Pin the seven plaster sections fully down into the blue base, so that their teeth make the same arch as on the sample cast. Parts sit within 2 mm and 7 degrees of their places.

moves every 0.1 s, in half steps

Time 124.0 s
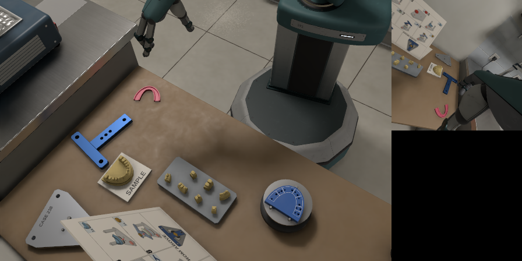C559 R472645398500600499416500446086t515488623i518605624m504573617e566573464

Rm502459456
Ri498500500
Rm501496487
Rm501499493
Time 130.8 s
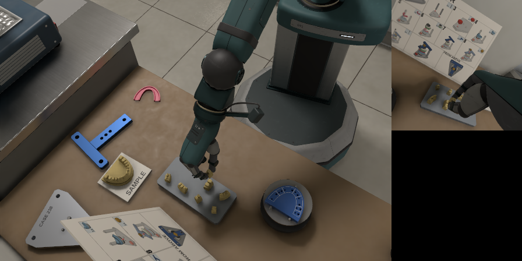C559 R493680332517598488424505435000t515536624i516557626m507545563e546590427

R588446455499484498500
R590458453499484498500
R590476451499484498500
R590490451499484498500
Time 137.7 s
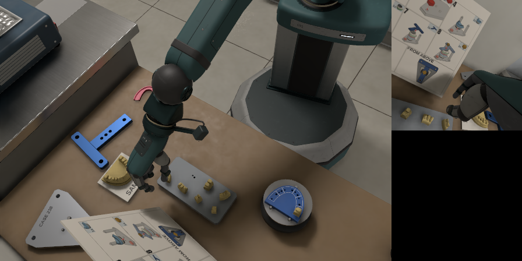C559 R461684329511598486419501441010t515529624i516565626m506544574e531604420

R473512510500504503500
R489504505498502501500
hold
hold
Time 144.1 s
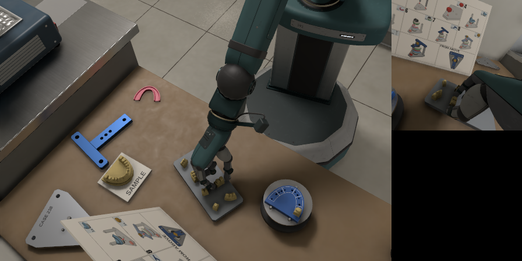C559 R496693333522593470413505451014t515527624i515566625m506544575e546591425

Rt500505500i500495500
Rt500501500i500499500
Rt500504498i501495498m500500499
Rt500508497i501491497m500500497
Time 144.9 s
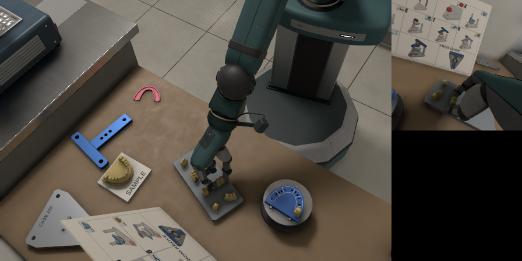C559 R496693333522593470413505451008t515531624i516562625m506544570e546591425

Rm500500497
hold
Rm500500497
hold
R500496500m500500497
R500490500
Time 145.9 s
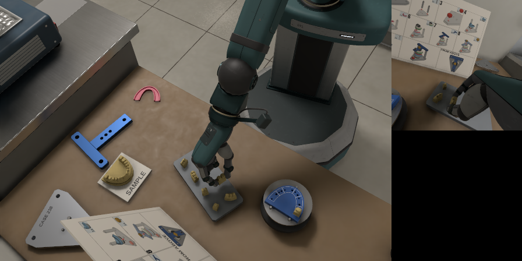C559 R498688332523593470414505450008t515531624i516562625m507544563e548589427

R556456472499490498500
R571450465500488497500
R581444459499486498500
R583448461499484498500
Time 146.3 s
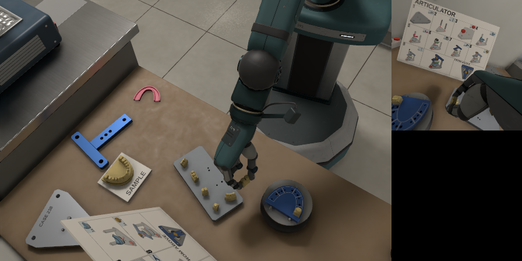C559 R512677325526592472418506443008t515531624i516562625m507544563e554586429

R573462465500486500500
R558480471500490497500
R536492482500494497500
R519500492
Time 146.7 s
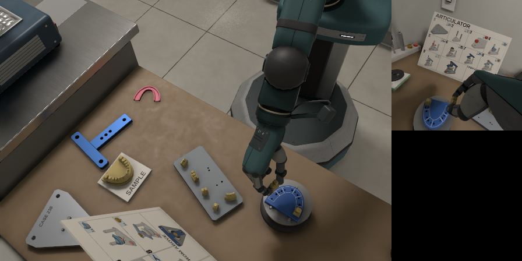C559 R523672320529592474423506437008t515531624i516562625m507544563e558585428

R509506496
R503510498t502509498m500501500
hold
hold
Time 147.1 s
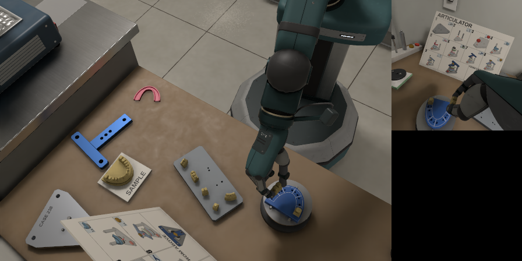C559 R524673319529592474423506436008t516531624i516562625m507545563e558585428

hold
hold
hold
R500508500501496502500
R500516500502494503500
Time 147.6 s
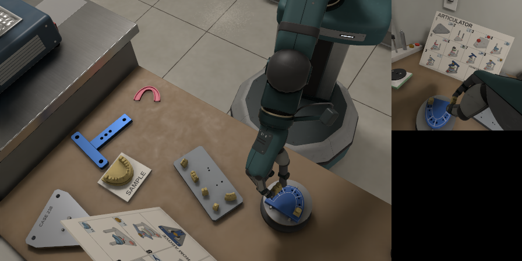C559 R524673319529592474423506436008t516531624i516562625m507545563e558585427

R500524500
R500524500
R500522500
R500518500
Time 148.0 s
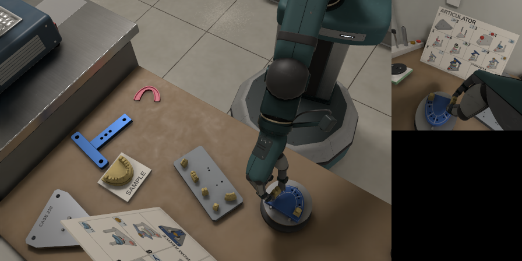C559 R525679319528593476425506435008t516531624i516562625m507545563e557587425

R498512501
R498506501
R500504500
hold
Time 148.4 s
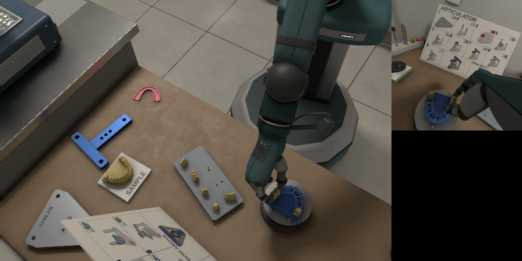C559 R524681319528593476424506435008t516531624i516562625m507545563e557587425

hold
hold
hold
R500504500
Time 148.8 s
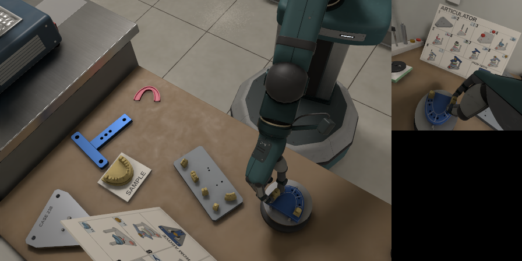C559 R524681319528593476424506435008t516531624i516562625m507545563e557587425

R500506500
R500508500
hold
hold
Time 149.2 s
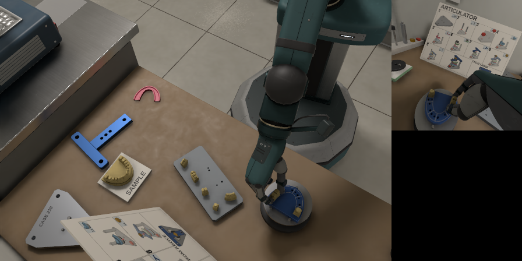C559 R524682319528593476424506435008t516531624i516562625m507545563e557588424

hold
R500502500t500505499i500495499
Rt500499500i500499500
Rt500498500i500502500
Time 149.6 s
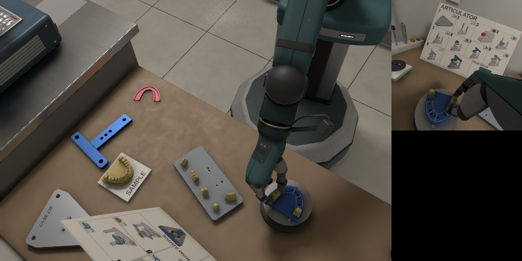C559 R524682319528593476424506435010t516530624i516563625m507545563e557588424

Rt500496500i500504500
Rt500496500i500505500
hold
R500500500
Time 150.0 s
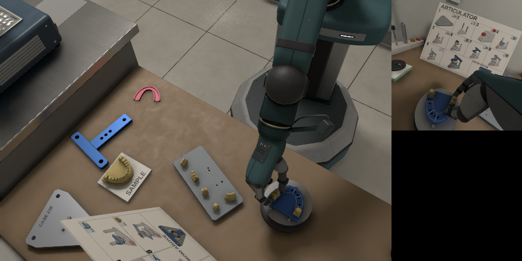C559 R524682319528593476424506435015t516526624i516567625m507545563e557588424

Ri500503500
Rm500499504
Ri499501500m500498507
Rt499499500m500498508
Rm500500506
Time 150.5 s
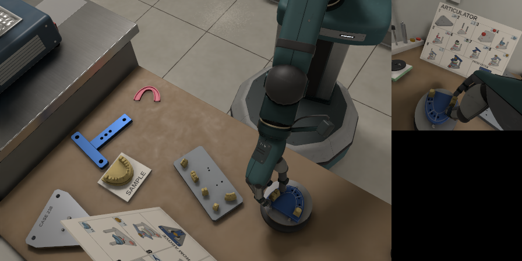C559 R524682319528593476424506435016t516525624i516569625m507543568e557588424

Rm500500502
R500494500m500500502
R500482500m500500502
R500470500501498502500
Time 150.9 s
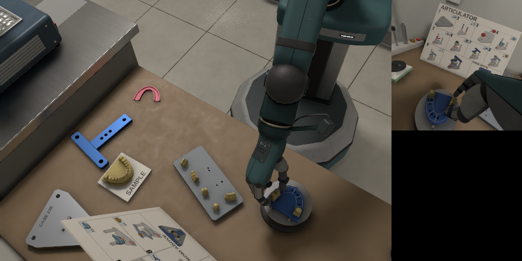C559 R524681319528593476424506435017t515525624i515569625m507543572e557587425

R503462500501494504500
R506470498503488508500m500501501
R509484496506480513500
R511494495509474516500
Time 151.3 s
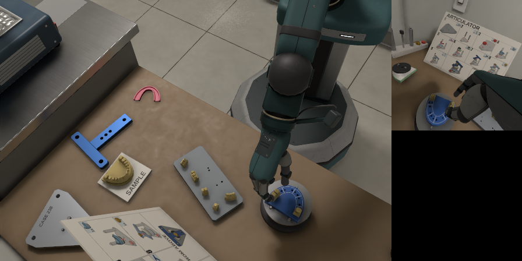C559 R525675319525595481430503428017t515525624i515569625m507543574e558586426

R514498495508472519500
R514500495508470519500
R514500495508470519500
R514500492508470519500
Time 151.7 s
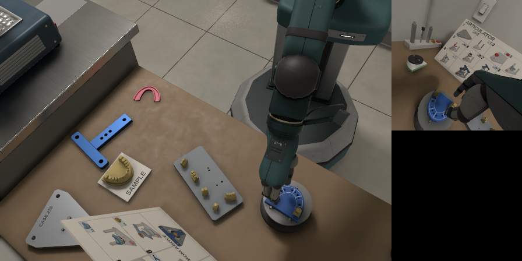C559 R527675319515598490445500417017t515525624i515569625m507544574e559586425

R515500494507470520500
R514500495507470520500
R514500495508470519500
R514500495508472519500
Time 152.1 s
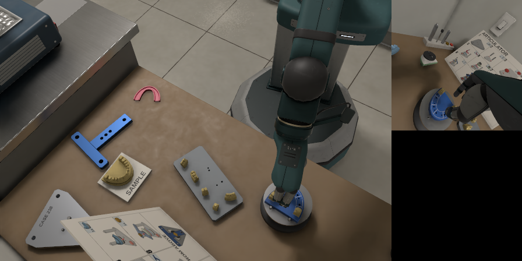C559 R530675318501600498468499405017t515525624i515569625m507544574e560587424

R514502495506474515500
R512500496505478514500
R508500497504486509500
R503498498501492504500
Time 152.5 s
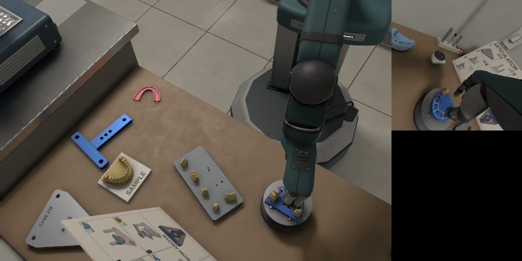C559 R532675317491600501483500402017t515525624i515569625m507544574e561587423

hold
R501500502500500500500
hold
R500500500
Rt500498500i500504500m499500501
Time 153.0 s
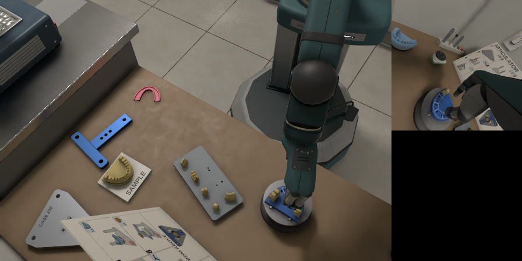C559 R532675317490599501485500401017t515525624i515569625m507544574e561587423

Rt500484502i500519499m499503511
Rt500463498i500538494m497527535
Rt500449487i501550485m497565538
Rt498458484i503541483m497579521
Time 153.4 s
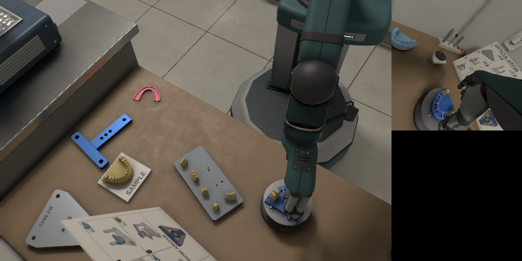C559 R532675317490599501485500401082t515491623i515606620m504569610e561587423

Rt499473484i506524487m500557501
Rt500489490m501526493
Rt501495495m501511495
Rm501506497
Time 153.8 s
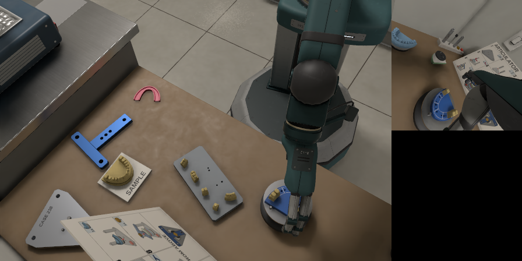C559 R532675317490599501485500401096t514464607i521629608m503625611e561587423

R498506501t501507507i500487510m501491509
R496516501t500512509
R496534501t500511508i500493505m500492506
R497552500t500505504i500499501
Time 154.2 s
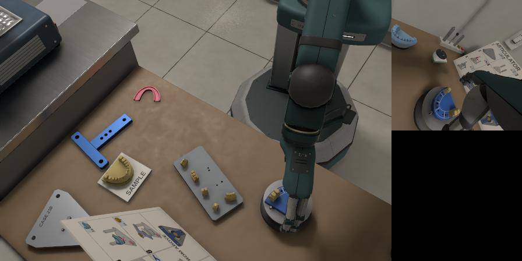C559 R531678317490599501484500401096t515473615i521619616m504619618e560588422

R500560500t500498499i500498501m500499500
R500552500t500495496m500498501
R500540500t500500499
R500526500m500499501
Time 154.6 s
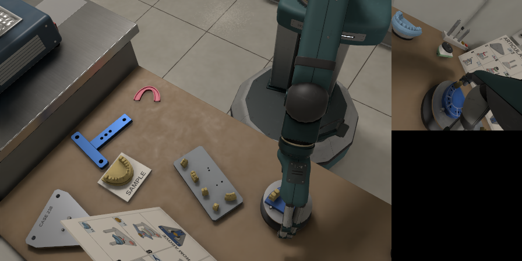C559 R531689317490599501484500401096t515471613i521617617m504618618e559591418

R500514500
R500504500t500502501
Ri500501500m500499500
Rt500502501i500497502m500498501
Rt500500501i500500501m499500500
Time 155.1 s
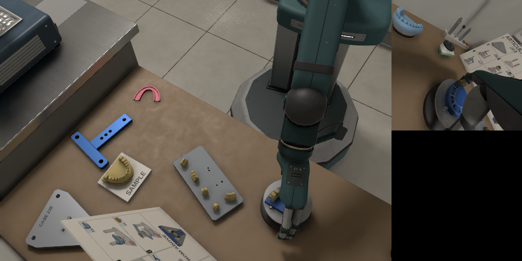C559 R531691317490599501484500401096t515476616i521617617m504617619e559592417

Rt500504503i500495503m500496503
Rt500504503i500495503m500496503
Rt500505502i500494503m500495503
Rt500503502i500495503m500495503
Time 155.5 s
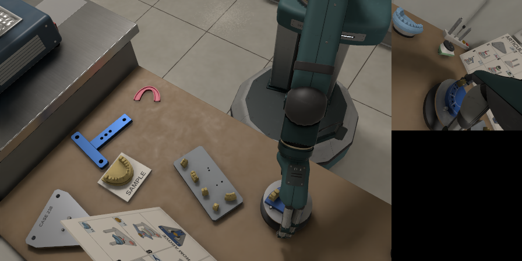C559 R531691317490599501484500401096t515480619i521611621m504613622e559592417

Rt500502501i500496503m500495503
Rt500499500i500496503m500495503
Rt500496497i500495502m500495501
Ri500498501m500494501
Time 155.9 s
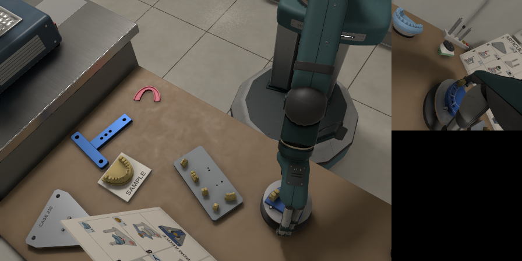C559 R531691317490599501484500401096t515480619i521607624m504607625e559592417

Rm500495500
Rm500494500
Rt500499500m500495500
Rt500499500m500495500
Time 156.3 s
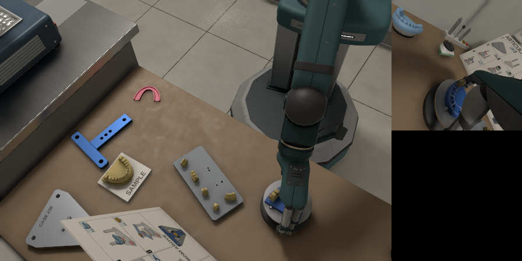C559 R531691317490599501484500401096t515477617i521607624m504599625e559592417

Rm500495500
Rm500495500
Rm500495500
Rm500495500
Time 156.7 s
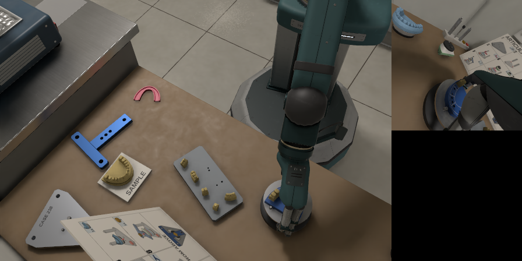C559 R531691317490599501484500401096t515477617i521608624m504593625e559592417

Ri500498501m500499500
Rt500507503i500493502m500498500
Rt500518506i500485504m500494500
Rt501529507i500478505m500489499
Rt501528505i499478504m500489499
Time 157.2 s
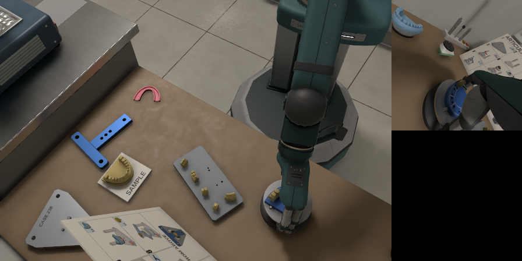C559 R531691317490599501484500401095t515487621i521603625m504591625e559592417

Rt501527504i499476504m500484498
R500500503499504498500t500530503i499471502
R497500502498508494500
R495500503497516490500t499530502
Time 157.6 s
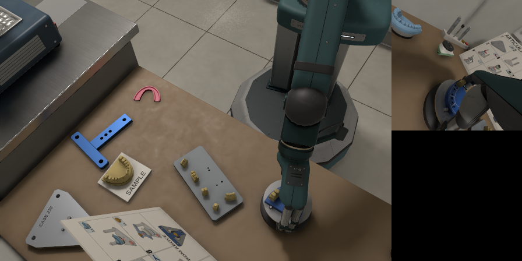C559 R532691317492600502482500402090t515489623i522599625m504590625e559592417

R492498503494524485500i498477502m501484498
R490498503492530481500
R490496503491532480500
R492496503489532481500t504528502i496476502
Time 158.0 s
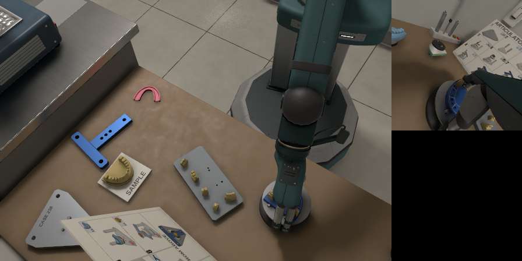C559 R532691317505600499464501407088t512491623i523599625m504589625e558592418

R492496503489532481500
R491496504488528484500
R491496504492520489500t506527502
R491496504495512493500
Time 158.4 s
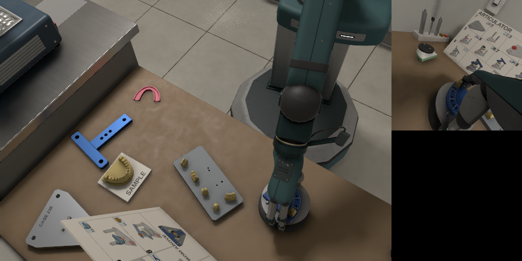C559 R532691317516598491447501415087t513492623i523598625m504589625e558591418

hold
R492498503497504500500
hold
R492496503
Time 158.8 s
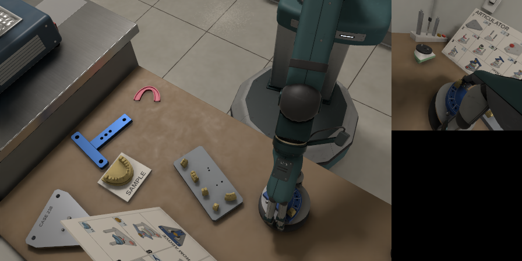C559 R532691317517598489446500416087t514492623i523598625m504588625e558591419

Rt505526502i496477502m501486499
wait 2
R491498504498506497500
R491498504495512493500
R491498504492520489500
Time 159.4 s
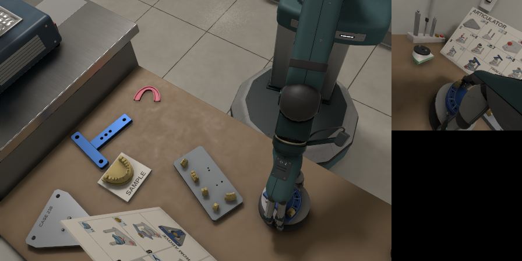C559 R532691317519597487443500418087t515491623i522598626m503588625e558591419

R491498504487526485500
R492498506484528482500
R490498507483528483500t506526502i496477502
R490498507483526483500
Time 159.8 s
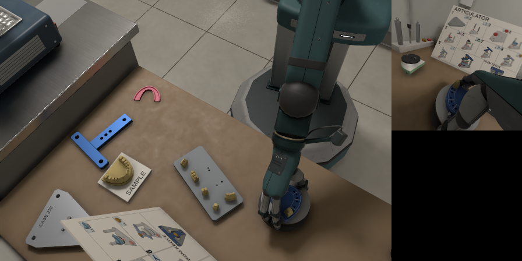C559 R532691316527592471428500430086t515492623i522597626m504588625e558590420

R490498507480526482500
R490498507480526482500
R490498507481522484500
R489498505484518487500
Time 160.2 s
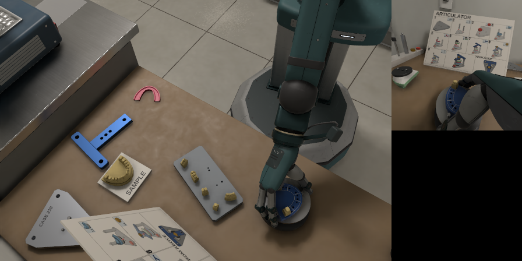C559 R533690316532583454418500442086t515492623i522597626m504588625e558590421

R489498505489512491500
R492498506494508495500
R492498506
hold
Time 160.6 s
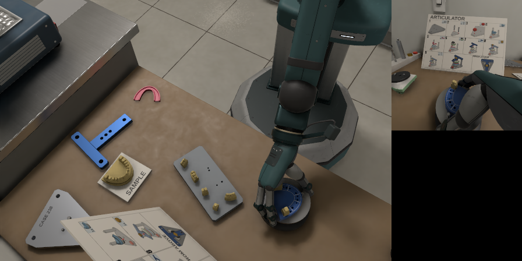C559 R532690316532580449416499445086t517491623i522596626m504587625e558590421

Rt504525502i496478501
hold
R493498505
Rt502525502m502488500
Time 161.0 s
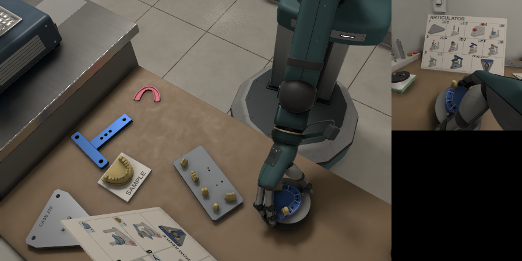C559 R532690316532580449416499445085t518491623i522596626m504586625e558590421

hold
R498500501500500500500
R500500500t499525502i496479501m501489499
hold
hold
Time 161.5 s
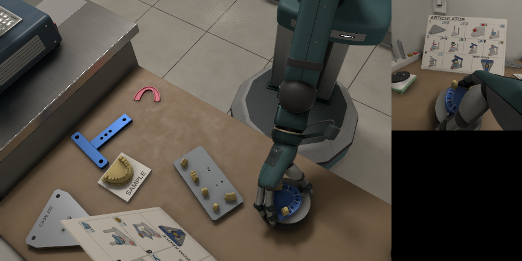C559 R532690315532580449416498445085t518491623i520596626m503586625e558590421

R500500500500500500500
Rt498525502m502489499
hold
R498500501
Rt498523502i498481501
R497500502502502499500t499511502i499491501m501495500
R493498505503502498500t500499500i500500501m500500501
R493498505t500498500i500502500m500502500
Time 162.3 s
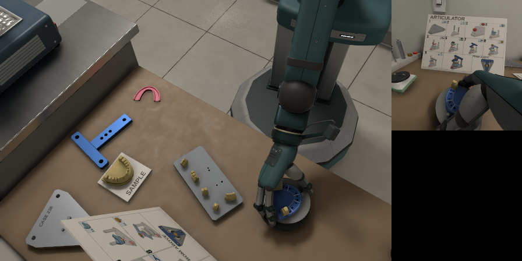C559 R532690315532580449416499445087t517490623i521596626m504587625e558590421

Rt500497500i499502500m500504500
R496500505t499494498i499510496m500519499
R498500504t498486493i499523488m500528494
Rt498485489i500521487m500520494
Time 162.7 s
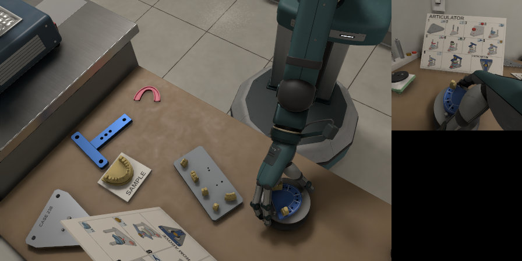C559 R531690316532580450416500446096t517481620i520609622m504606625e558589421

Rt498494495i501511493m500512494
Rt499501499i501499500
Rt501503502i500496503
Rt501502502
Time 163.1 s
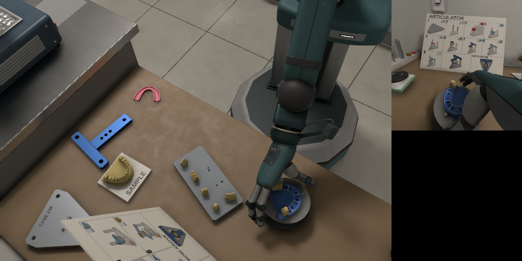C559 R531690316532580450416500446096t515475616i521618616m503617619e558589421

Ri500499501
Rt499501501m501500500
hold
hold
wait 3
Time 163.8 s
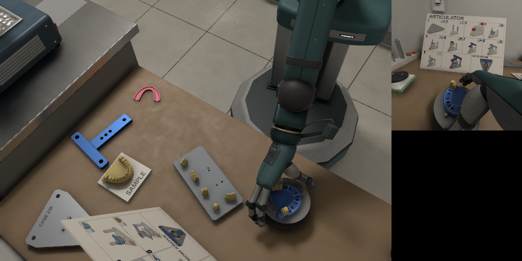C559 R531690316532580450416500446096t515477617i521617617m504617619e558589421

R500500500503500500500
R498500501507496503500
R498500501511490509500
R500498500516484513500
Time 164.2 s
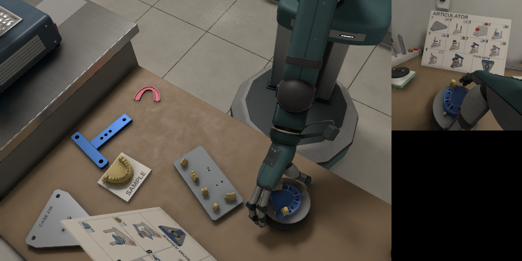C559 R531690317531585456419499442096t515476617i521617617m504617619e558589421

R502498499520480515500
R500500500522476517500
R500500500520474518500
R500500500518474519500
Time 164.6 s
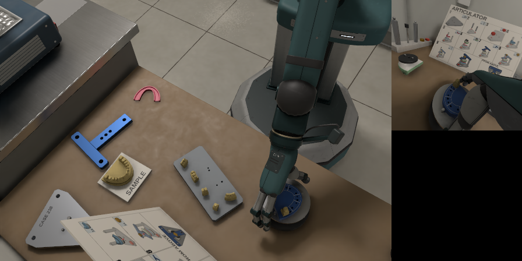C559 R531691317525593475430500428096t515476617i521617617m504617619e558590420

R502500499517474517500
R502500499516474518500
R502498499513472518500
R502500499513472518500
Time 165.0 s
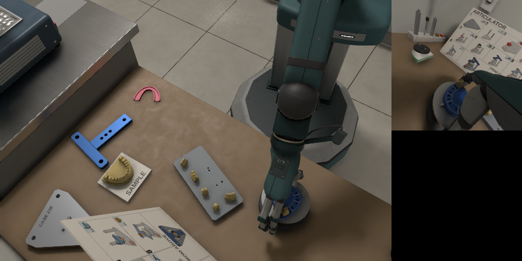C559 R531691318517598488444500417096t515476617i521617617m504617619e558591419

R502500499511472519500
R502500499509472520500
R502500499508472519500
R502500499508472519500
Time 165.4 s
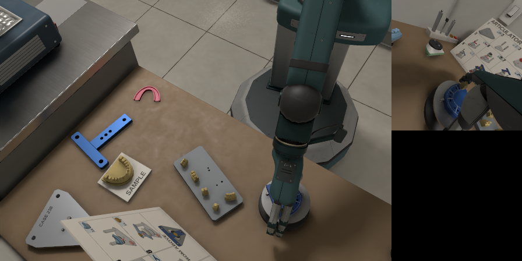C559 R531691318503600499466500406096t515476617i521617617m504617619e558592418

R501500502507470520500
R501500502505470521500
R502500499504472519500
R502502499504472519500
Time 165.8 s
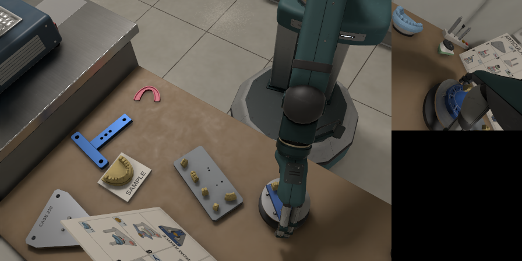C559 R530691318488599501487500401096t515476617i521617617m504617619e559592418

R501502502502472520500
R501500502501472522500
R503500500500478517500
R503502500499484513500
